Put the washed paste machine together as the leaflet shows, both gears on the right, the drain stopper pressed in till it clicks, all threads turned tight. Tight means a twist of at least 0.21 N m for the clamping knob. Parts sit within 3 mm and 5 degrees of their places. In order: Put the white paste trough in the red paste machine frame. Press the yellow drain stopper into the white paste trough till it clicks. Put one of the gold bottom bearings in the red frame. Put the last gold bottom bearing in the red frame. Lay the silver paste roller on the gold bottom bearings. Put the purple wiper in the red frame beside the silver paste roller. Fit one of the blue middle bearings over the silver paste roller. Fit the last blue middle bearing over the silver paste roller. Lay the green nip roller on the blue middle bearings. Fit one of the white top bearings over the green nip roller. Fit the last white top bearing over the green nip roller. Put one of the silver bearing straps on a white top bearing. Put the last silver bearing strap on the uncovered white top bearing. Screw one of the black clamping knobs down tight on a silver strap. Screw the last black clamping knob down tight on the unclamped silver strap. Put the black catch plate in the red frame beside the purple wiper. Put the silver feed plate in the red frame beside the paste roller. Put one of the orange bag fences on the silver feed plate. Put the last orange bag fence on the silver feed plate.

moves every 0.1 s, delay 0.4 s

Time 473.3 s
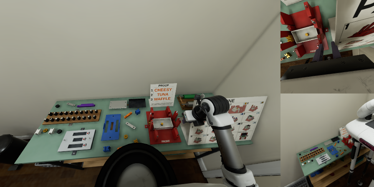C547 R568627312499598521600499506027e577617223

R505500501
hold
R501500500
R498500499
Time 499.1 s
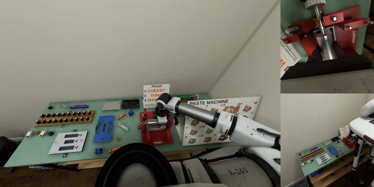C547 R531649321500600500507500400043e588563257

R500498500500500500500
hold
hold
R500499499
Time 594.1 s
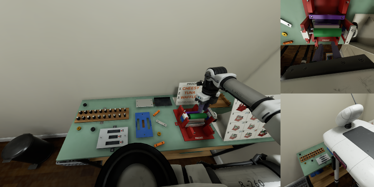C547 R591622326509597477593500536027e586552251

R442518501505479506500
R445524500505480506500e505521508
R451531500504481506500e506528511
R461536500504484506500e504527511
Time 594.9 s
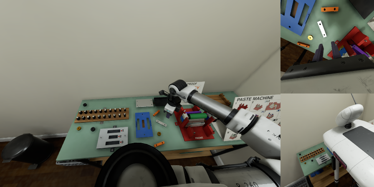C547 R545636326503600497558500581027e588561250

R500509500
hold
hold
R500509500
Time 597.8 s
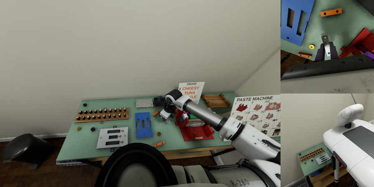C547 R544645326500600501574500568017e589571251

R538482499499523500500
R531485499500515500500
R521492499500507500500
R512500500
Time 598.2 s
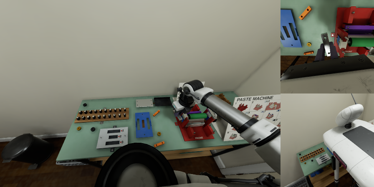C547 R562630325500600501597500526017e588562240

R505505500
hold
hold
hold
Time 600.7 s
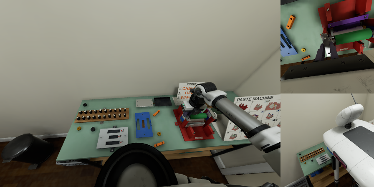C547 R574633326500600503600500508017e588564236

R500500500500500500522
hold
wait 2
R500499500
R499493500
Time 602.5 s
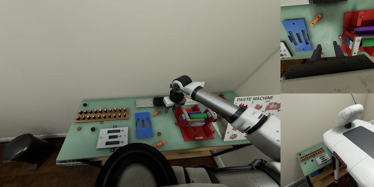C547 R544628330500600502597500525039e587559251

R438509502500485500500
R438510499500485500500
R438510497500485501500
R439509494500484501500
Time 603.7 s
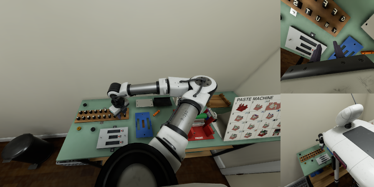C547 R468640329500600501561500579039e555564317

R446508483500490500500
R452507485500493500500
R460507488500496501500
R474507492
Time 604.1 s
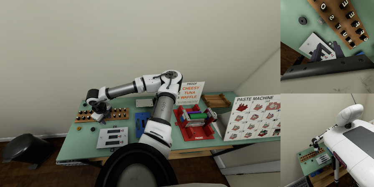C547 R443644322500600500542500591039e531568331

R486509496
R494507498500500500500
hold
hold
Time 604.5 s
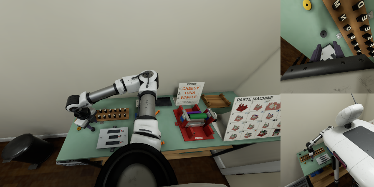C547 R423648315500600500532500595039e509572337

hold
R500508502
R499518503500499500500
R499525503
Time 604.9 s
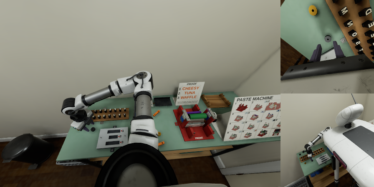C547 R419650314500600500532500595039e504574337

R499526501
R500523500
R500517500
R500509500
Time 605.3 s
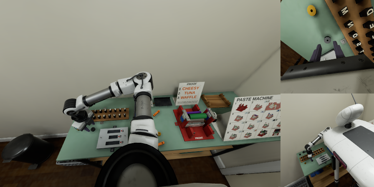C547 R419654315500600500531500595039e504576337

hold
hold
hold
R500500500501499500478
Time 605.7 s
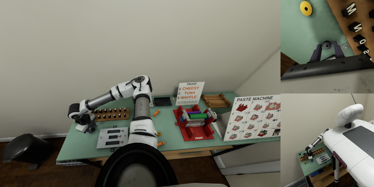C547 R419663315500600500531500595039e503581337

hold
R500500500500500500500
hold
hold
hold
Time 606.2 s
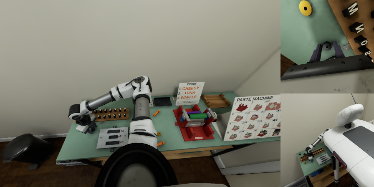C547 R419664315500600500530499595039e503581337

R501495500
R502485500
R510475501500498500500
R523467503500496500500
R538467505500493500500
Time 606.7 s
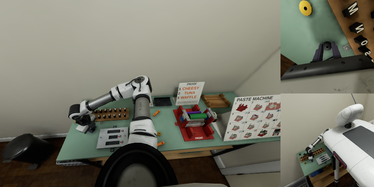C547 R419664315500600500530500595027e503581337

R550472506500489500500
R557479506500485499500e561483483
R560484506500482499500e564487477
R561487507500482499500e563490471
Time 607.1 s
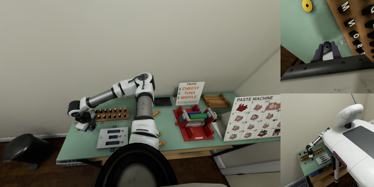C547 R423655316500600500528500596027e509575337

R561489507500482499500e563489465
R561491507500481499500
R561491507500481499500
R561491507499482499500
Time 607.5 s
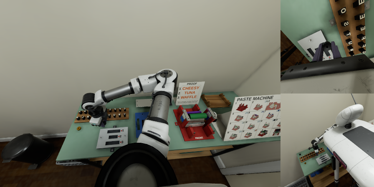C547 R446644318500600501508499600027e533567330

R561490508500482499500
R561491507500481499500
R561491507500481499500
R561490508500481499500
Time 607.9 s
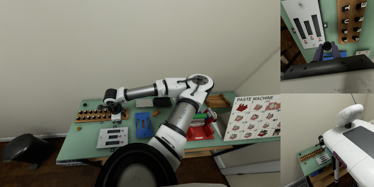C547 R471640321500600501482499598027e559563313

R561490508500481499500
R561490507500481499500e520503443
R561491507500481499500
R561491507500481500500
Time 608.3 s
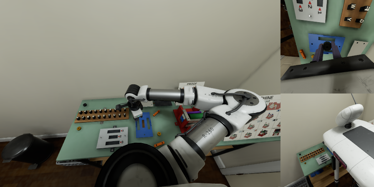C547 R496636324500600501457499590027e577560289

R561490507500481499500
R561490507500481499500
R561490507500482499500
R560491507500484500500
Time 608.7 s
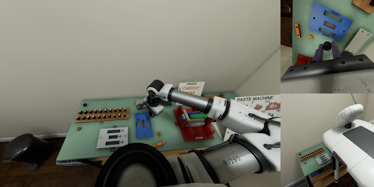C547 R522632327500600501434499575027e586561265

R557491507500487499500
R551492506500490499500
R542493505500494499500
R530498504
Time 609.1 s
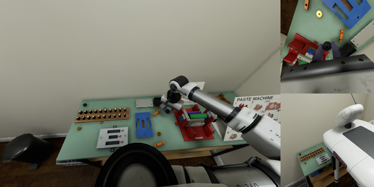C547 R547628329499600501417499556027e588562249

R517503503
R508506501
hold
hold
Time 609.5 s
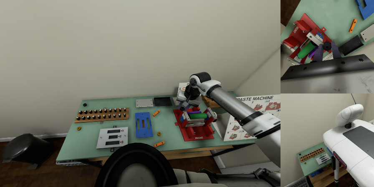C547 R568625332499600501410499543027e588563243

hold
hold
R500501501
R500503501499500500500
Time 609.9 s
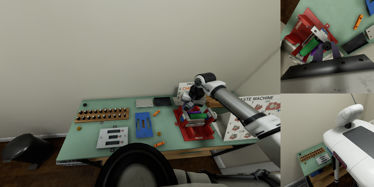C547 R573626332500600501410499543027e588564243

R500504500
R500504500
R500504500500500501500
R500504500
R500505500
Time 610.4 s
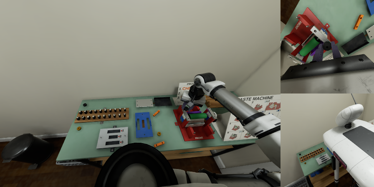C547 R573627333500600500410500543027e588564244

R500506500
R499505500
R499503500
hold
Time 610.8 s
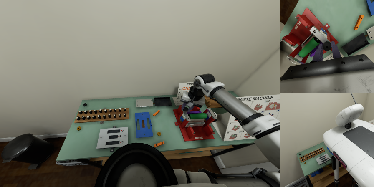C547 R573628333499600500410499543027e588565244

hold
R499502500
R500501501500505500500
R500501501500523500500
R500501501500543500500
R500501501500554500500
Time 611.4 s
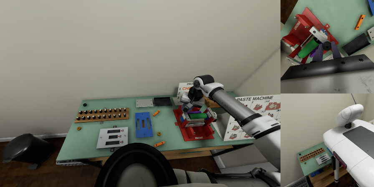C547 R573629333499600500410499543027e589565244

R499501501501557500500
R499501501501557500500
R500501501501557500500
R500500501501556500500
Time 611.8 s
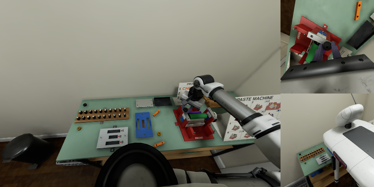C547 R573629333499600500434499575027e588564244

R500500501501556500500
R499500502501557500500
R500500502501557500500
R500500502502556500500
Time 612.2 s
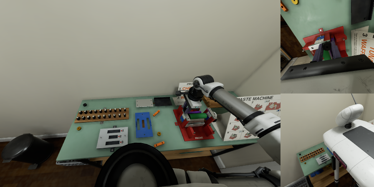C547 R573629333500600500508500600027e588561244

R500500502502556500500
R500500502501556499500
R500500502501556499500e498492502
R500500502501557499500
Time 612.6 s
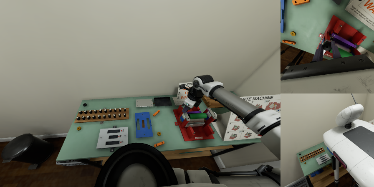C547 R573630332500600500578500563027e587557245

R500500502501557499500
R500500502501556499500e497490502
R500500502501556499500e501503500
R500500501501556499500
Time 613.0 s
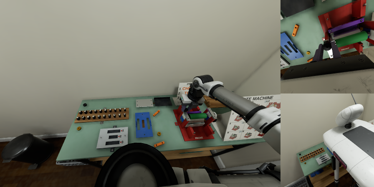C547 R573630332500600500599500488027e586553246

R500500501501557499500
R500500501501557499500e498493502
R500500501500556500500e502506500
R500500501501556500500
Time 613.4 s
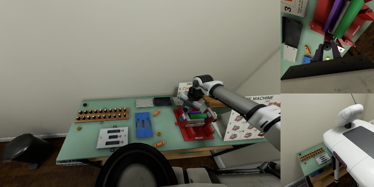C547 R573630332500600499560499420027e585551246

R500500501501556500500
R500500501501556500500e497491502
R500500501501553500500
R500500501501534500500
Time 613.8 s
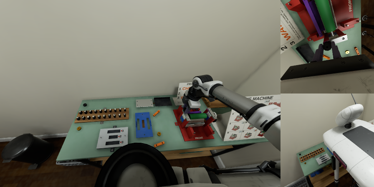C547 R573630332500600499484499401027e585550246

R500500501501514500500
hold
hold
R500500501500498500510
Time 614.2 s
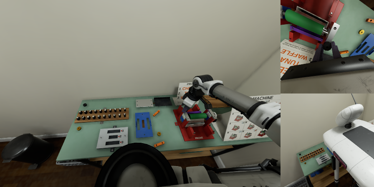C547 R573630333500600499421499439027e584547247

R500500501500494500508
R500500501501475500500
R500500501501454500500
R500500501500442500500
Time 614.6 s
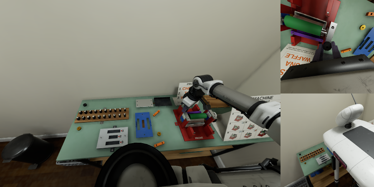C547 R573630332500600499418499443027e584546247

R501500500500440500500
R501500499500441500500
R500500499500441499500
R500500500500441499500e504515497
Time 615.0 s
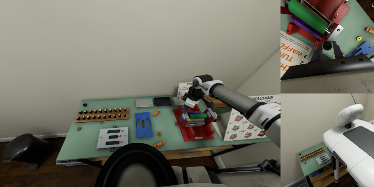C547 R573630333500600499449499414035e585548247

R500500501500441500500
R500501500499441500500
R500500500499441499500
R500500500500441499500
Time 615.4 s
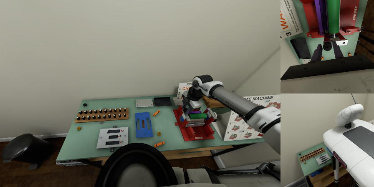C547 R573630333501600499531499405035e586553246

R500500500500441500500
R500500500499441500500
R500500500499441500500
R500500500500441500500
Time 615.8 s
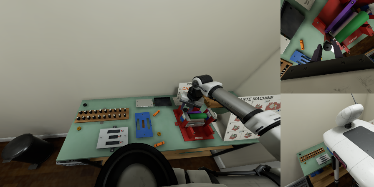C547 R573630333502600500592498460035e587558245

R500500500500441500500
R500500500499441500500
R500500500499441500500
R500500500500441500500
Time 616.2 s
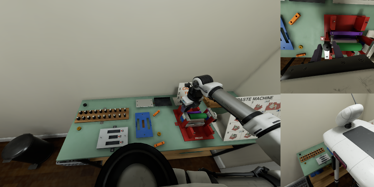C547 R573630333501600501591499542035e588561244

R500500500500441500500e501509500
R500500500500441499500
R500501500499441499500
R500500499499441500500
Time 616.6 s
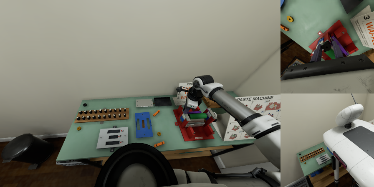C547 R573630333500600501529499596035e588564244

R499500500499441500500
R500500500500441500500
R500500500500445500500
R500500500500464500500
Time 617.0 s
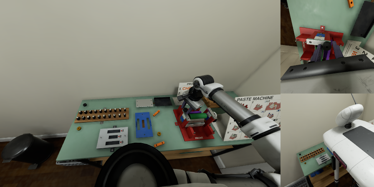C547 R573630333500600500448500585035e589567244

hold
R500500500
hold
R500500500500500500482
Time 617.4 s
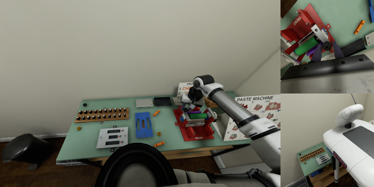C547 R573630333499600500403499523035e589569244

R500500500500501500500
hold
R500500500500502500500
R500500500500506500500
R500500500500523500500
R500500500500542500500e500500500
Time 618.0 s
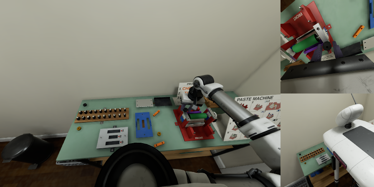C547 R573630333499600500402499518031e589570244

R500500500500552500500
R500500500500554500500
R499500500501555500500
R499500500501555500500
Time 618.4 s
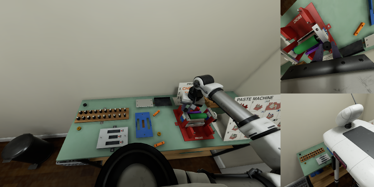C547 R573630333499600500405499532026e589569244

R499500501501555501500
R499500501501554501500
R499500501501554501500
R499500501501555500500
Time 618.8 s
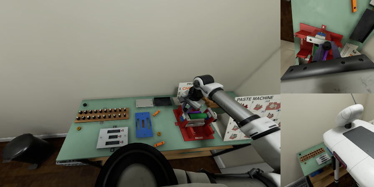C547 R573630333500600500453500588026e589568244

R499500501501555500500
R500500502502555500500
R500500502502555500500
R500500502502555500500e499495501
